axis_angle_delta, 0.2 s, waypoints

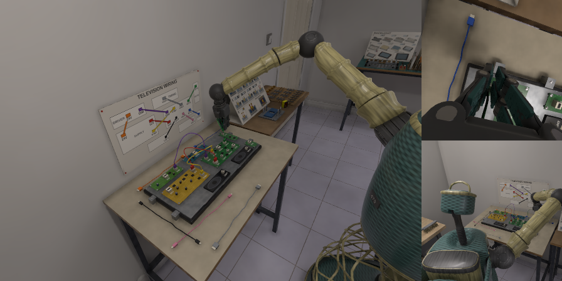R 760 -538 86, -11 -22 -97, -90 44 1, 8. Base. Camera 584 549 718, 20 -81 -55, -98 -20 -7

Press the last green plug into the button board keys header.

position: 0.1 0.1 -0.9; gripper: 0.6
base: 0.0 0.0 0.1
